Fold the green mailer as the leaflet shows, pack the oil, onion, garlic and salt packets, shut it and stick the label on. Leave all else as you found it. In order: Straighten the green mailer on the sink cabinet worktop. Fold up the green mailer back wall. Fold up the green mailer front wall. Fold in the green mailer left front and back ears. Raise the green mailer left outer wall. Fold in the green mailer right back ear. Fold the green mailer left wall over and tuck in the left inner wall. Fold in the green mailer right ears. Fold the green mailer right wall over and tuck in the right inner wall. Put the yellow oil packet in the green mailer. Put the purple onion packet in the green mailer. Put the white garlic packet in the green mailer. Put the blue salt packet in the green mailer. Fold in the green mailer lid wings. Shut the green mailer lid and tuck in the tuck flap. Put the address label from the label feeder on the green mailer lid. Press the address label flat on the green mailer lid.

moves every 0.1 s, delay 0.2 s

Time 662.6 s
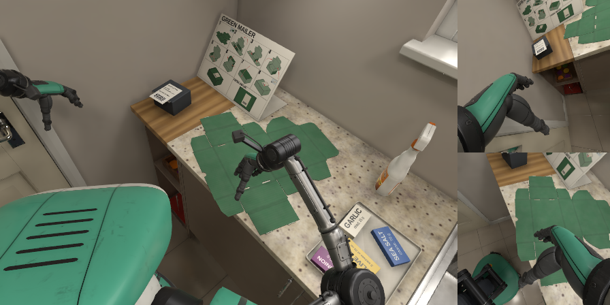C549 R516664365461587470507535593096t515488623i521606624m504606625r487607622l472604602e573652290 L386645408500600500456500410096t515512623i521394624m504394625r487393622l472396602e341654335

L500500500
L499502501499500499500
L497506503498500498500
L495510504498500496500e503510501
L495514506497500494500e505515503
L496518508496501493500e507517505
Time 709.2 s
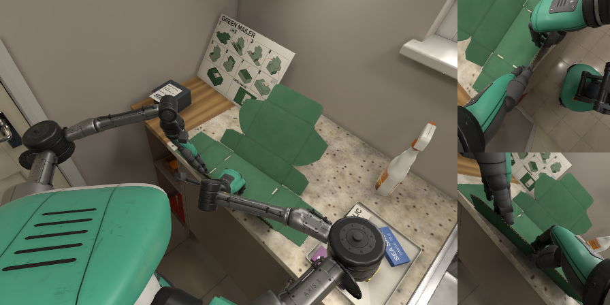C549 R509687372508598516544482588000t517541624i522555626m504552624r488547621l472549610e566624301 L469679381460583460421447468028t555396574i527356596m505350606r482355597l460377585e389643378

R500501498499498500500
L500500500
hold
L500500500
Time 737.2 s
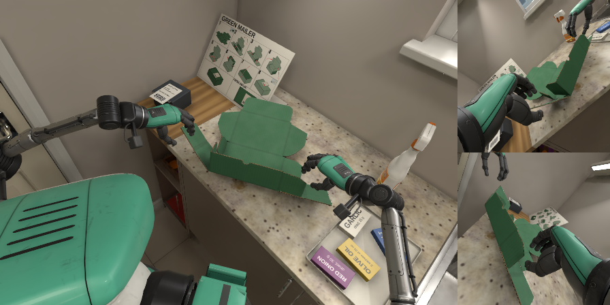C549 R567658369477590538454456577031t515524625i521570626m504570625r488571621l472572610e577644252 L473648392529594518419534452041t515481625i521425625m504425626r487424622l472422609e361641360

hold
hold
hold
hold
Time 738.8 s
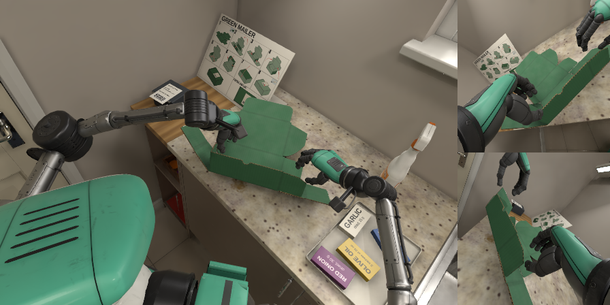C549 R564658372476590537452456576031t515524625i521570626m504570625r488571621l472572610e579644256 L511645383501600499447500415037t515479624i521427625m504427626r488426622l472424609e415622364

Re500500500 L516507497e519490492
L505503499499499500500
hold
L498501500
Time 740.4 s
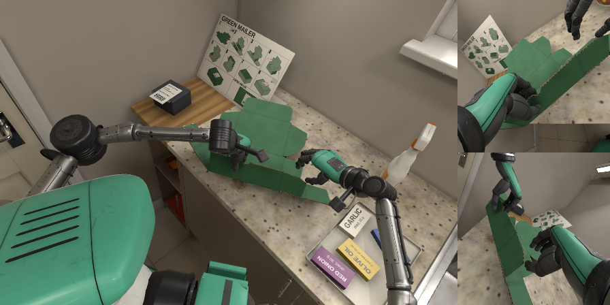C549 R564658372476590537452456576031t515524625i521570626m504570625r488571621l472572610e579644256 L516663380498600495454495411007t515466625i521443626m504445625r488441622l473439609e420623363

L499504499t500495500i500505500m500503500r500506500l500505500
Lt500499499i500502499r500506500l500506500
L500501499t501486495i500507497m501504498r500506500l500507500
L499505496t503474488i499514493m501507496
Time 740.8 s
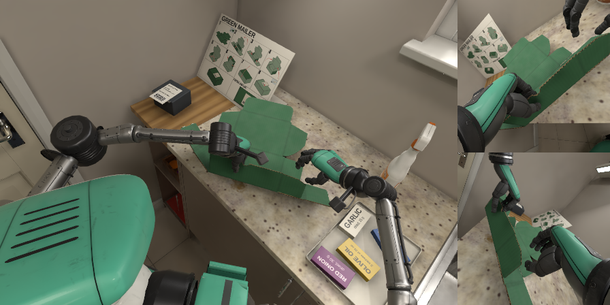C549 R564658372476590537452456576031t515524625i521570626m504570625r488571621l472572610e579644256 L516664379498600495454495411000t515463625i521447626m504449626r487449622l472446609e420624363

L498510492t504466482i499516491m501508495
L497512491t504468484
L497513491t504469484i499518491m500510495r501506497e497502501
L497515490t503470485i500519491
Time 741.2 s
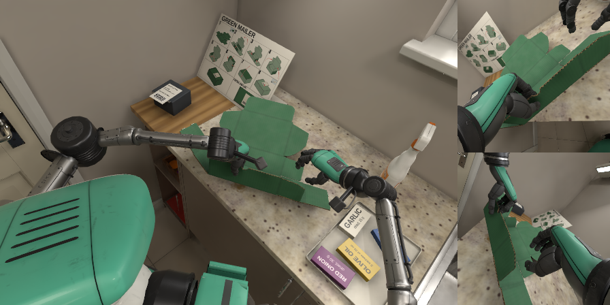C549 R564658372476590537452456576031t515524625i521570626m504570625r488571621l472572610e579644256 L515668377498600495454495412000t516460623i520448625m505450625r487452622l472451609e420625363

L497516490
L498517491500500500500
L498518492501500500500
L498517493502500499500
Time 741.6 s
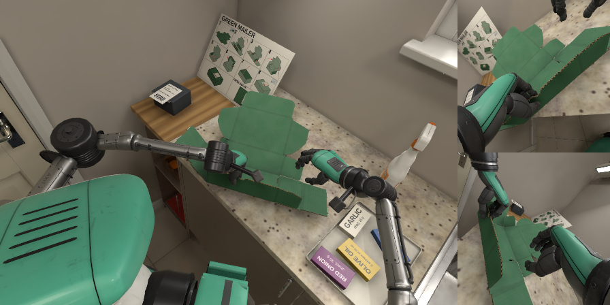C549 R564658372476590537452456576031t515524625i521570626m504570625r488571621l472572610e579643256 L514674373498600495454495412000t516461624i521448625m502451625r487453622l472451609e418626364

L498516494502500499500
L498514496502500499500
L499512497503500498500
L499512497503500498500e498502501
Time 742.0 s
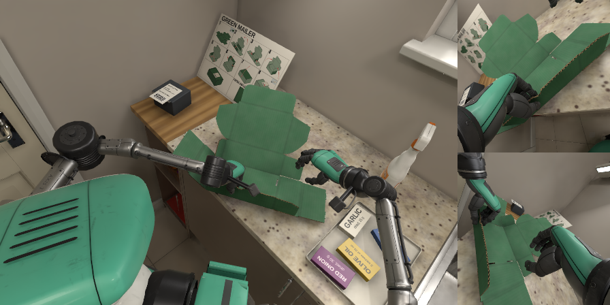C549 R564658372476590537452456576031t515524625i521570626m504570625r488571621l472572610e579643256 L513682370499600498453498412000t516461624i521448625m502451624r487454621l472451609e418630364

L499511498503500498500
L500506502
L501502506500501501500
L502502508499502501500
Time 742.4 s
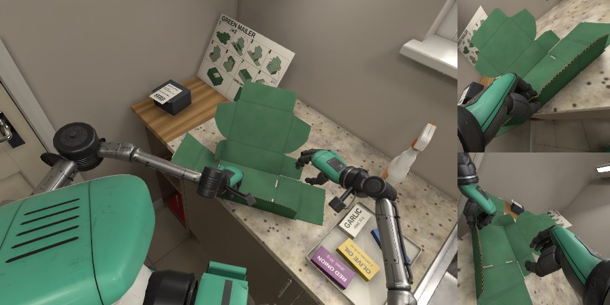C549 R564658372476590537452456576031t515524625i521570626m504570625r488571621l472572610e579644256 L513686370502600503453504412000t516461624i521448625m502452624r487454621l472451609e417631365

L502503508
L501505506499501501500t501469484r501502499
L500507503
L500509501
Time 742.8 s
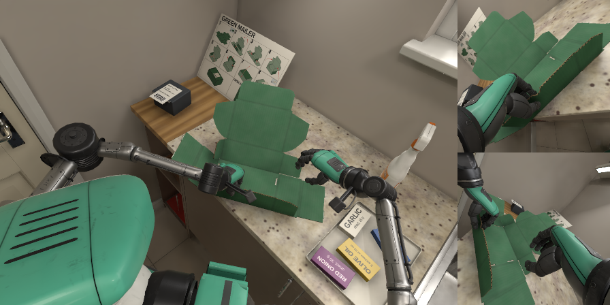C549 R564658371476590537452456576031t515524625i521570626m504570625r488571621l472572610e579644256 L514686372501600502451503413000t516461624i521448625m502452624r487455621l472451609e417632365

L500510501
hold
Lt503468484m503507496
hold
L500510500
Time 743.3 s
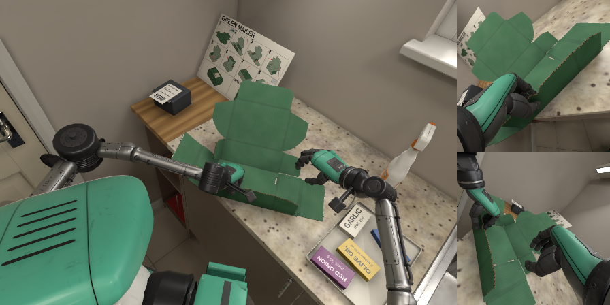C549 R564657371476590537452456576031t515524625i521570626m504570625r488571621l472572610e579644256 L514686373501600502451503413000t516461623i521448625m502452624r488455621l472451609e417632365

Ri500501500 L500510500
Rt500493501i500510500m500504500r500501500
Rt499474500i501529497m500521499r499511501l500505500
Rt499456493i500547488m500540494r499526499l498520497
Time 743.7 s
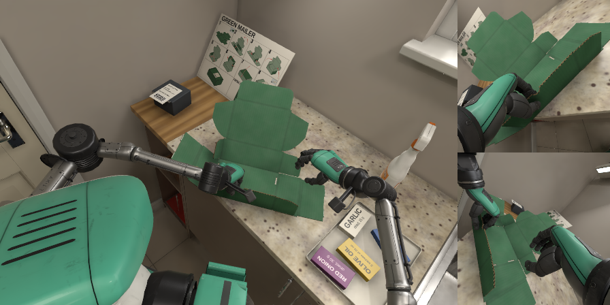C549 R564658371476590537452456576031t515524625i521570626m504570625r488571621l472572610e579644256 L514686373501600503451503413000t517461624i521448625m506451624r488455621l472451609e417632365

Rt500453485i500543485m500546488r500545491l496535490
Rt499466483i500531484m500536486r500547483l497541479
Rt499482487r501532484l499529481
Rt501493493m500511493l501517484
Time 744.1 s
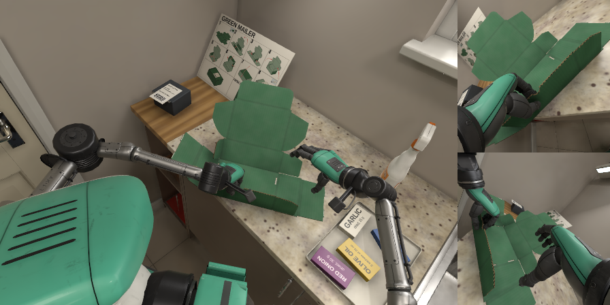C549 R564657371476590537452456576096t514475617i521620614m504615618r487608618l469600604e579644256 L514686373501600503451503413000t517461624i521448625m506451624r488455621l472451609e417632365

Rl501508492
R501501502499501501500r500502499
R503503505494504504500
R505505509489507507500
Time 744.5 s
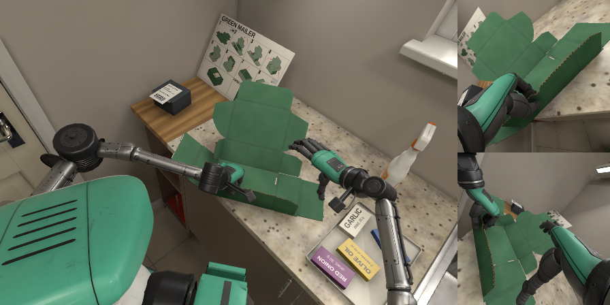C549 R564657371476590537452456576096t515464607i521630607m504630608r488630605l469625584e579644256 L514686373501600503451503413000t517461624i521448625m506451624r488455621l472451609e417632365

R505506511487508508500
R506506511487509508500
R506505511487509508500
R505506511487509509500
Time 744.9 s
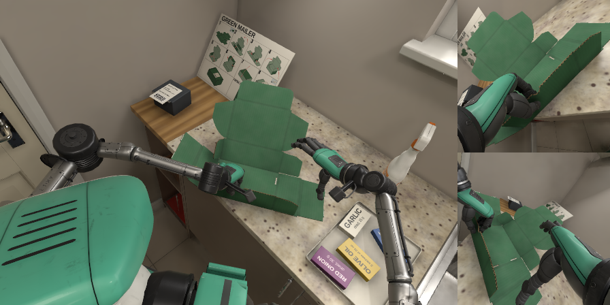C549 R565659374470592526465464586096t515464607i521630607m504630608r488631604l470624585e580640262 L514686373501600503451503413000t517461624i521448625m506451624r488455621l472451609e417632365

R505506511487509509500
R506506510487509508500
R506507510487509508500
R506507510487509508500
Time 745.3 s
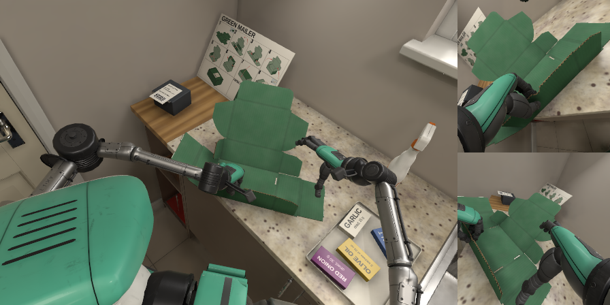C549 R567661378459590513481478596096t515464607i521630607m504630608r488631604l470624585e581637268 L514686373501600503451503413000t517461624i521448625m506451624r488455621l472451609e417632365

R506506510487508508500
R506506510487508508500
R505507510487509508500
R505507510487509509500
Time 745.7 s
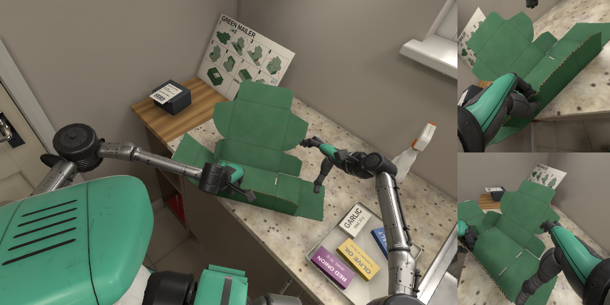C549 R569663380450586503494493600096t515464607i521630607m504630608r488631604l470624585e581635274 L513686373501600503451503413000t517461624i521448625m506451624r488455621l472451609e417632365

R506507510487509509500e499492518
R506507510487509508500e498492518
R506506510487509508500e497494518
R506508510486509508500e496495519
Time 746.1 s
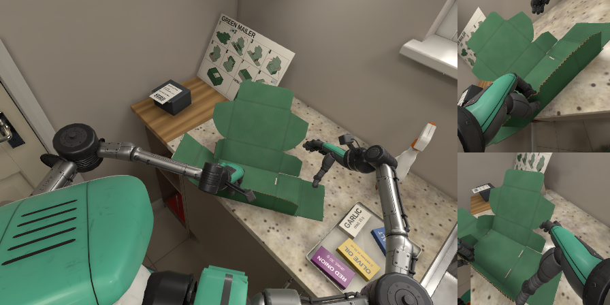C549 R571666384436577494509515598096t515464607i521630607m504630608r488631604l470624585e581632283 L514686373501600503451503413000t517461624i521448625m506451624r488455621l472451609e417631365

R506507510487509508500
R505507510487509508500
R505508509487509509500
R506507509487508509500
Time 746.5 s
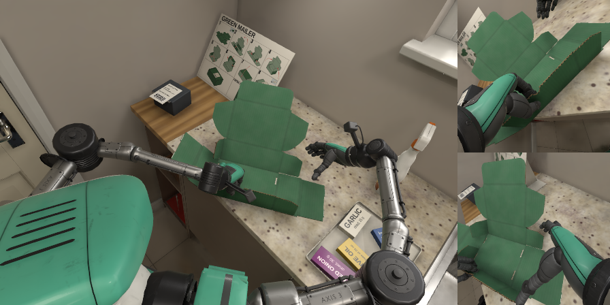C549 R573668388426566489518536591096t515464607i521630607m504630608r488631604l470624585e579630292 L514686373501600503451503413000t517461624i521448625m506451624r488455621l472451609e417632365

R506507509487508508500
R505507509487509508500
R505507509487509508500
R505508509487509508500
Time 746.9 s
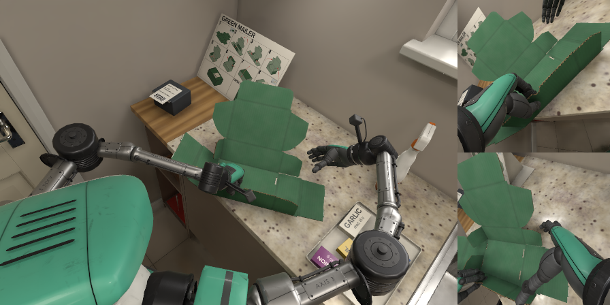C549 R574670391417554487523554581096t515464607i521630607m504630608r488631604l470624585e577630299 L514686373501600503451503413000t517461624i521448625m506451624r488455621l472451609e417632365

R505508509487509509500
R505507508488508508500e488513525
R503505505493505505500
R502503502
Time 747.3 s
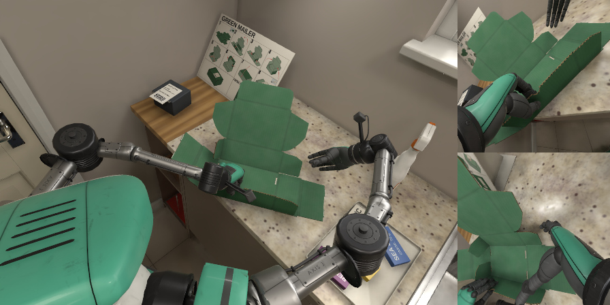C549 R576673395408538491524573564096t515464607i521630607m504630608r488631604l470624585e571634311 L514686373501600503451503413000t517461624i521448625m506451624r488455621l472451609e417632365

hold
hold
hold
hold
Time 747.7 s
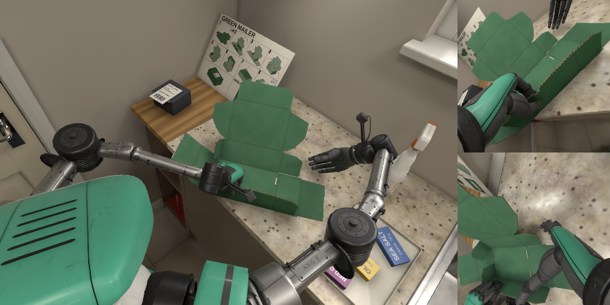C549 R576674395407535492524576560096t515464607i521630607m504630608r488631604l470624585e571635312 L514686373501600503451503413000t517461624i521448625m506451624r488455621l472451609e417632365

R501502502
R500502503
hold
R501501502499500500500
hold
R501501501
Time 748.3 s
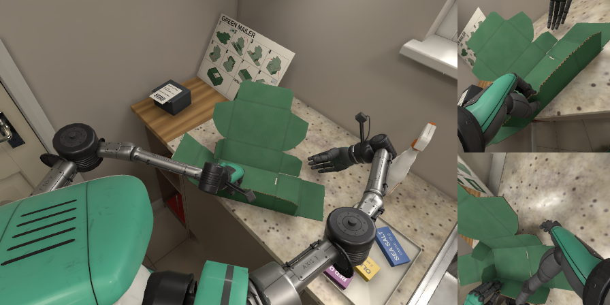C549 R576674396407535492524576560096t515464607i521630607m504630608r488631604l470624585e570635313 L514686373501600503451503413000t517461624i521448625m506451624r488455621l472451609e417632365

R495502502
R485505506
R477506508
R474505508
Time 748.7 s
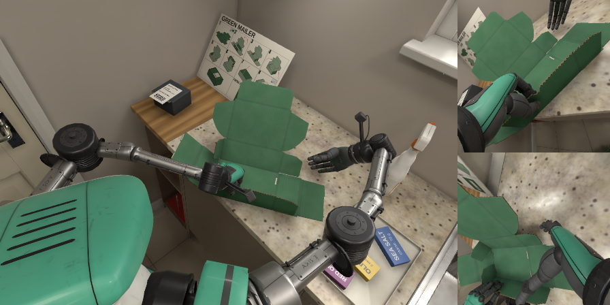C549 R574674396407535492524577560096t515464607i521630607m504630608r488631604l470624585e571635312 L514686373501600503451503413000t517461624i521448625m506451624r488455621l472451609e417632365

R476504507
R479503506501501501500
R482502504502502502500
R483502503502503502500
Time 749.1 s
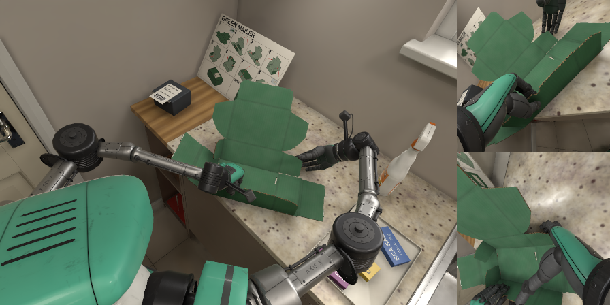C549 R564676399407535492524577560096t515464607i521630607m504630608r488631604l470624585e573635309 L514686373501600503451503413000t517461623i521448625m506451624r488455621l472451609e417632365

R485501502502503502500
R483501502503502502500l500500499
R483502500504502502500
R484502498505502502500
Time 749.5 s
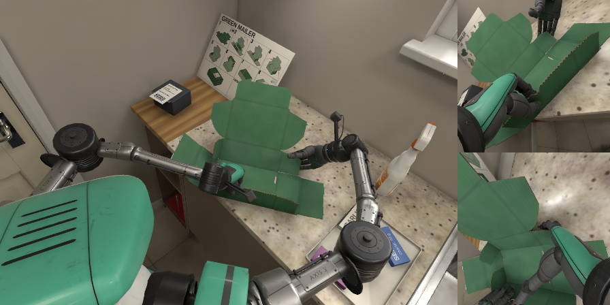C549 R556676401406533497525575562096t515464607i521630607m504630608r488631604l469625583e576635303 L514686373501600503451503413000t517460623i521448625m506451624r488455621l472451609e417632365

R487502497506502501500
R492501496508501500500
R496501494509500499500 L500510500
R498502493509500498500
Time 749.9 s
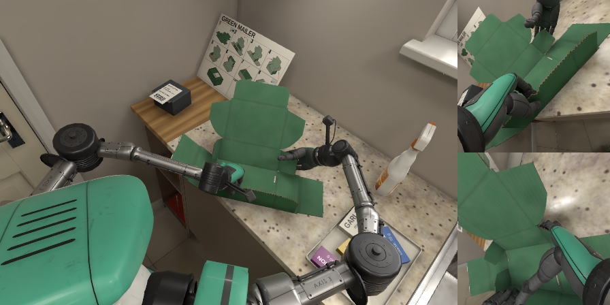C549 R550676400405533502526570567096t515464607i521630607m504630608r488631604l470624585e577636298 L514686373501600503451503413000t517460623i521447626m506451624r488455621l472451609e417632365

R499503492509500498500l499504495
R498502491509500497500
R498501490509500495500l499502497
R497501489510500494500l500499501
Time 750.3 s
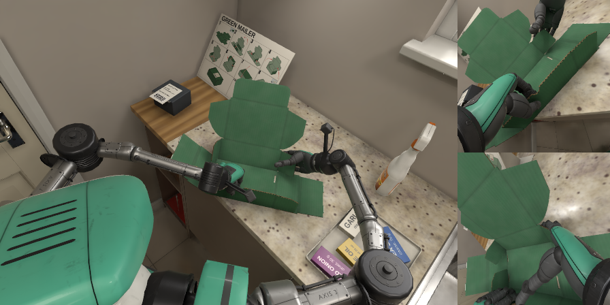C549 R549677396407536507528558577096t515464607i521630607m504630608r488631604l469625583e580637288 L514686373501600503451503413000t517460623i521447625m506451624r488455621l472451609e417632365

R496501488510502495500
R495502487510504497500r500499500
R495503487511505498500i499499501 L500510500498500501500
R495505488511504498500 L501510502496500501500
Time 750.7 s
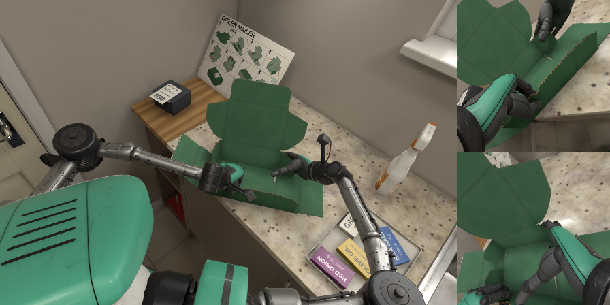C549 R547677392410542514533545583096t515464607i521630606m504631608r488631604l469625583e581638280 L514686373501600503451503413000t517460623i521447625m506451624r488455621l472451609e417632365

R496506489510503499500 L501510502496500501500
R497508490510501499500i500499501m501498501l501499501
R498509493510500498500
R499508496509500498500m501496502l501499501
